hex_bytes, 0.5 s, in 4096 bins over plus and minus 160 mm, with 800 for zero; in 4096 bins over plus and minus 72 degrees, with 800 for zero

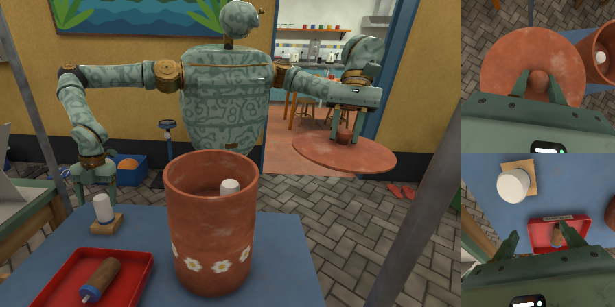R -400 458 570, -3 98 -19, 100 4 5, 83. L 278 204 516, -20 87 -45, -91 0 41, 37. Base. Camera 628, 1 44 90, 100 -2 0

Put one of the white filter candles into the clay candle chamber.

B046A96DA7B7901743391800800800800800800C03800800800
